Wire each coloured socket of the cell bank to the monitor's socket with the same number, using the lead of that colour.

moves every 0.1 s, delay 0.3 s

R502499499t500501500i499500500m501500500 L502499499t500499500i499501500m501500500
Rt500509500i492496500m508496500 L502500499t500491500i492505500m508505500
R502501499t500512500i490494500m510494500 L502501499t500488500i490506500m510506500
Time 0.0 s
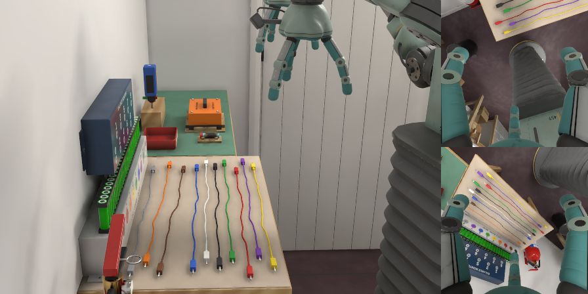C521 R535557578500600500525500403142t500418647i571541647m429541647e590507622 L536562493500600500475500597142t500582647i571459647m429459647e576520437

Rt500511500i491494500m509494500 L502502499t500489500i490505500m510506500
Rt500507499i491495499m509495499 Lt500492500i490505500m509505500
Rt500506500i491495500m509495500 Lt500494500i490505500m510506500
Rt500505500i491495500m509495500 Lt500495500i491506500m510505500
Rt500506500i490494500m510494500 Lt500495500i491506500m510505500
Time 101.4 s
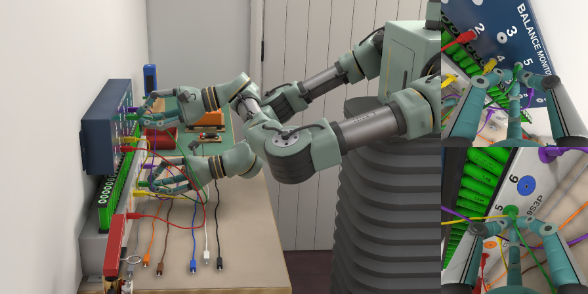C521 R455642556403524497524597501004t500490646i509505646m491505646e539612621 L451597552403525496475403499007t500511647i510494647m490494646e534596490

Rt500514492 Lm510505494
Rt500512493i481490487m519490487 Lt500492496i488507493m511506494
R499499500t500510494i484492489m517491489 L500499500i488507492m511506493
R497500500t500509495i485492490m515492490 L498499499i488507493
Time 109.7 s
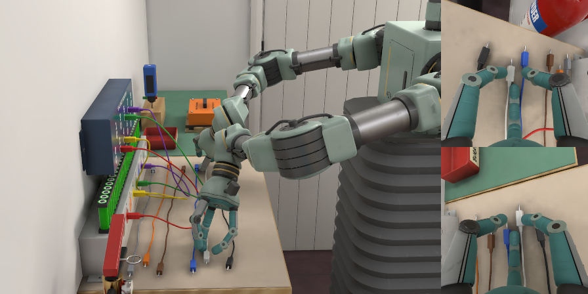C521 R486650613470574560567561458026t500478647i518511647m482510647e533588639 L491651494475575438436439453027t500521647i519489646m482489646e535585470

R506490502500501501500 L513490499500499500500e500495497
R500486499499502502500 L503486499500497501500
R495487495498506504500 L494488497501494503500
R491492492497510506500 L488492494502490506500
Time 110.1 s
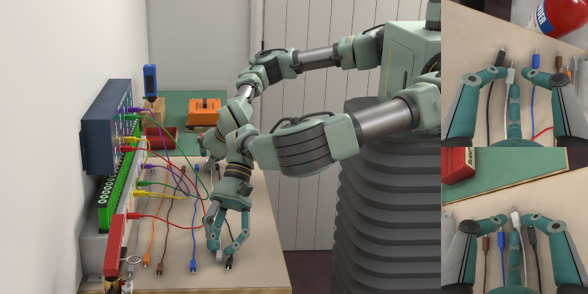C521 R489650614470574560567561458026t500478647i518511647m482510647e533586641 L498650494474575438436439453027t500521647i519489646m482489646e535583468

R489497488497514508500 L484497492503486509500
R488499486496517510500 L482499490504483511500
R491499488497514508500 L486500492503486509500
hold
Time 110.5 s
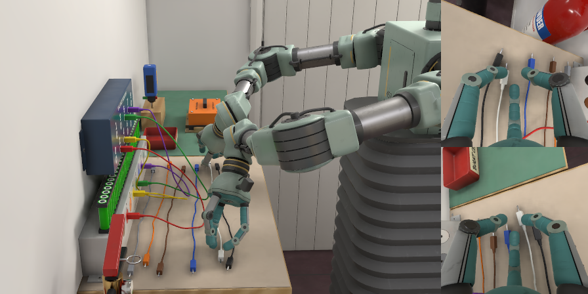C521 R487647612472574561559564450026t500478647i518511647m482510647e532584638 L494647493476574437445437446027t500521647i519489646m482489646e535581468

R500498498499503502500
hold
R502498500
hold
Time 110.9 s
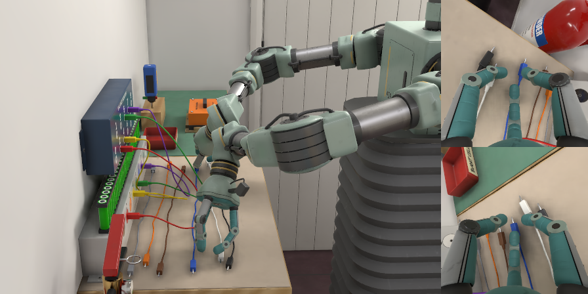C521 R484647609474574562548566442026t500478647i518511647m482510647e530584633 L491648491479574437457435438027t500521647i519489646m482489646e535582469

hold
R496500494499506504500 L494499497502493504500
R492500489497512508500 L487500494503487508500
R490501486496515510500 L483500493503484510500
R491501488496515509500 L485501493503486509500
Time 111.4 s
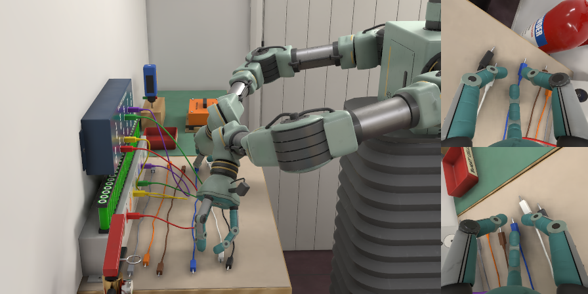C521 R484647609474574562547566441026t500478647i518511647m482510647e530584633 L491648491478574437457434438027t500521647i519489646m482489646e535582469

R493503491497511507500 L489503494502489507500
R496505495498508505500 L494505496502492505500
R499508498 L497508497
R500509501 L500510498
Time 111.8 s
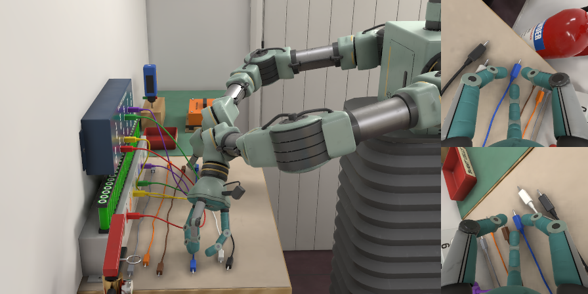C521 R480648605477574563531567432026t500478647i518511647m482510647e529584626 L485648488482574436474433430027t500521647i519489646m482489646e534583471

R501507501
L501503499
hold
hold
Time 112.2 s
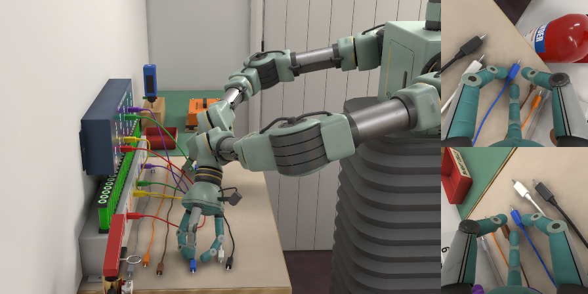C521 R479651605477574563525567430026t500478647i518511647m482510647e529587625 L484651487483575436480434428027t500521647i519489646m482489646e535585472

R501499501500501500500 L502499500500499500500
R501499501500503500500 L501499499500498500500
R501498501500504500500i501501500 L501499499500497500500i500499501
R501498501500505500500m499501500 L501498499500496500500
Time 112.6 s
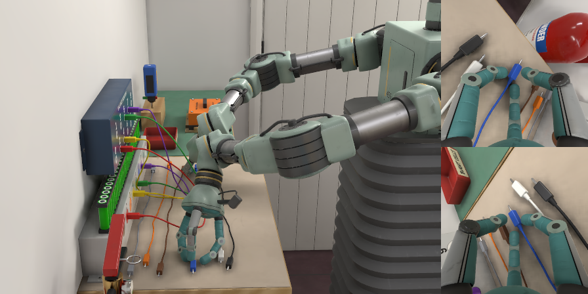C521 R479652605477574563525567430026t500478647i518510646m482510646e529587625 L484652487483575436481434428026t500521647i518490646m482490646e535585472

R501498501500504500500 L501498500500496500500m499499501
R501498501500504500500m500501500 L501498499500495500500
R501497502500504500500 L501498498500496500500
R501498504500504500500 L502498496500496500500
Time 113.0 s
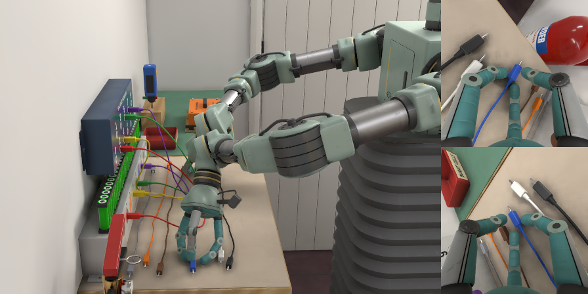C521 R479652605481574564521567429027t500478647i518510646m482510646e529587623 L484652487486575435483434427026t500521647i518490647m482490646e534585473

R502498507500503500500 L502499493
R502500509t500505500i497498500m503498500 L502500491t500496500i496502500m504501500
R502501508i496498500 L502501492t500495500m505502500
R502503504t500505500i496498500m504497500 L502503495t500495500i496502500m505502500
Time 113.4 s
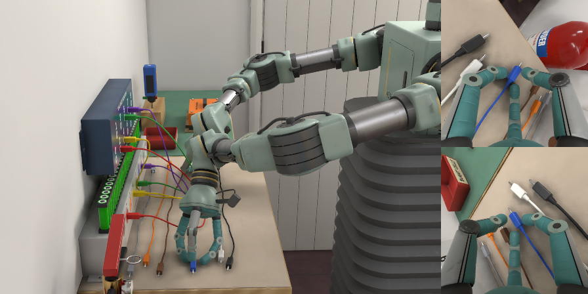C521 R479652606484574565519567428027t500478647i519511646m482511646e528586623 L484652486489575435487434426026t500521647i518490647m481490647e534585473

Rt500501500i499500500m501499500 Lt500497499i496502498m504502498
Rt500505498i495498498m505497498 Lt500493497i491505496m508504496
Rt500509496i491495495m510496495 Lt500499500i500499500m500499500
Rt500507497i492496496m508496496 Lt500498501i502498501m498498501
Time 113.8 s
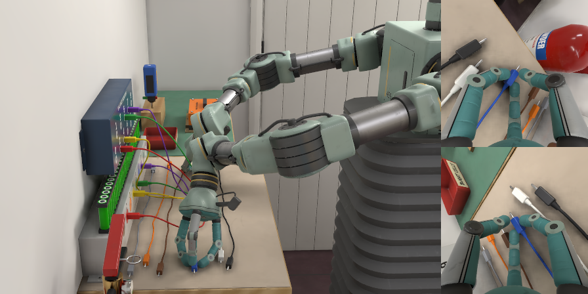C521 R480652608484574565518567428017t500484647i515508646m485507646e529587624 L484652484489575435487434426015t500516646i513493646m486493646e535585472

Rt500506497i490495495m510496495 Lt500499502
Rt500504498i489496495m510496495 Lt500496500
Lt500499499i497500500m502500500
Lt500496497i492503497m507503497
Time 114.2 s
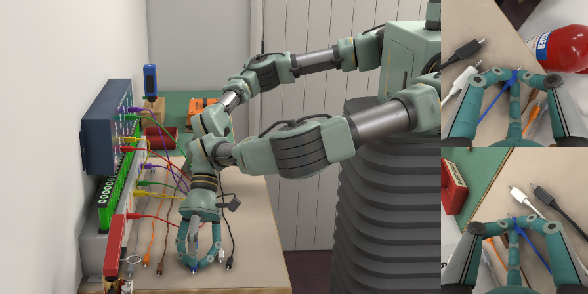C521 R480653608484574565518567428007t500491643i512505644m488505644e529587624 L484653484489575435487434426012t500512647i513494646m487494645e535585472

Rm511497495 Lt500493495i488506494m512505494
Lt500493496i488505493m512505494
R501494500 L501495501
R501491499 L502491502t500497498
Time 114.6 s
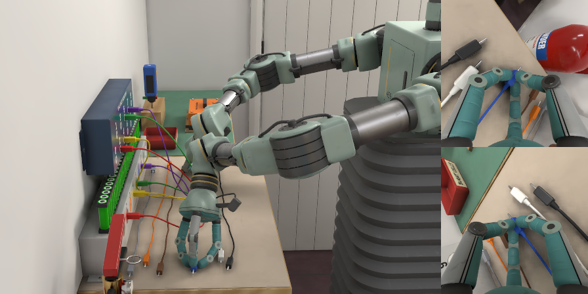C521 R480653608484574565518567428006t500492643i512504644m488504644e529587624 L484653484489575435487434426007t500508644i512495645m488495645e535586472

R501486497i489498495 L501486505
R502484494 L501484506t500498499i488504494m512504494
R502487494 L501486506i488503494m512503494
Rt500501500
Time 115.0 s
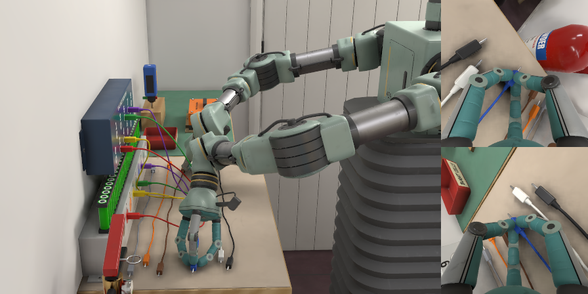C521 R479651608484574565518567428005t500493643i512504644m489504644e528586624 L484651484489575435487434426005t500507643i511496645m488496645e534584472

hold
R502498500i488498494
Rm511498494
hold
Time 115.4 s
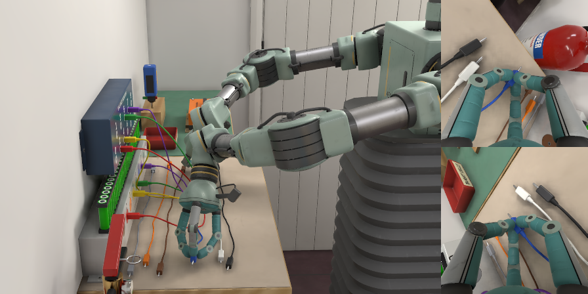C521 R479648606484574565518567428006t500492643i512504644m489504644e528583623 L484648486489575435487434426005t500507643i511496645m488495645e534582472

Li487502494
Rm511498495
L501498501t500498500m513503494
Lt500499500
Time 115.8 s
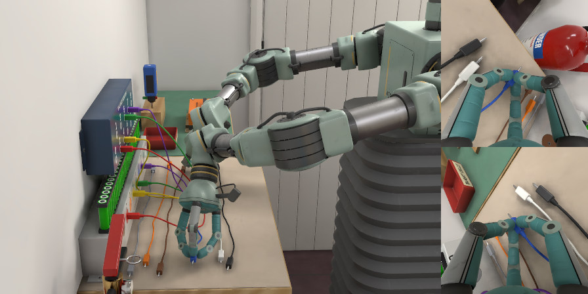C521 R480648606484574565518567428005t500492643i512504644m489504644e528583623 L484648486489575435487434426005t500507643i511496645m488495645e534582473

Li487503493
Rm512498494
Lm513502493
Ri488499494 Li486502493
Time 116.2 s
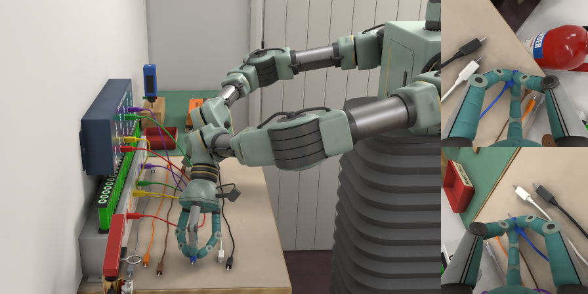C521 R480648606484574565518567428006t500493643i512504644m489505644e528583623 L484648486489575435487434426005t500507644i511495645m488495645e534582473

hold
Ri487499494
R504498500500499500500 L504498500500501500500
R509497500500497500500 L509497500499503501500
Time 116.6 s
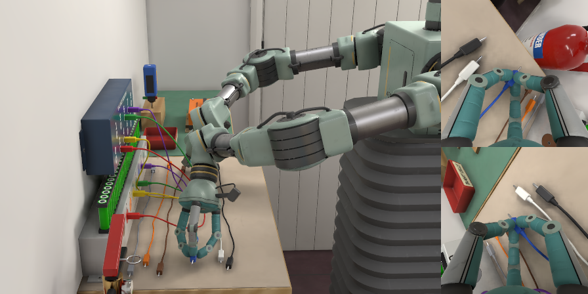C521 R480648606484574565518567428006t500493643i512504644m489505644e528583623 L484648486489575435487434426005t500507644i511495645m488495645e534582473

R517496500500493501500e503501514 L517495501499507501500
R525494500500489501500e504500520 L526494502499511501500
R534492499500485501500m512498494 L534492504500515500500
R541490499501481501500 L541490506500519500500e510494473
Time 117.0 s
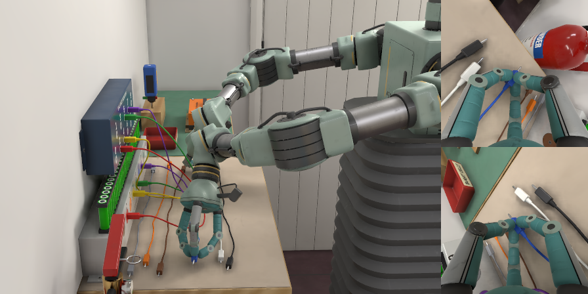C521 R481648606482574565520567429005t500493643i512505644m489505644e528583625 L486648486486574435485433427005t500507643i511495645m488495645e534581471

R542489496501478501500 L541486511499522501500i485502492m514503493e508493479
R537487494501476501500 L534480517499524501500t501500500e505490486
R525485490501476500500 L520473526499524501500e500489497
R511482488501476500500t500499500 L504465533499524501500
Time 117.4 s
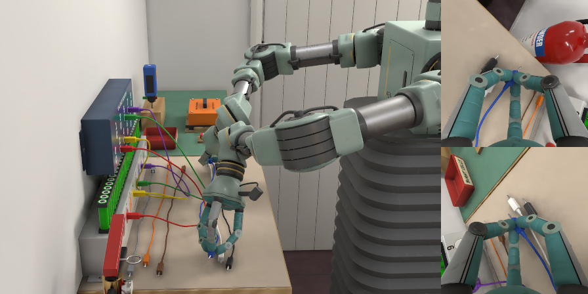C521 R494645605466573559535568436005t500493643i512505644m489505644e530580634 L499644489470574439469432433005t500507643i511495645m488495645e537578462

R499481486501476500500m513498494 L490460540499524501500
R492480484500476500500 L482456544499524501500
R489480482500477501500 L479454547499523501500
R489479480500477501500 L480454548499523501500
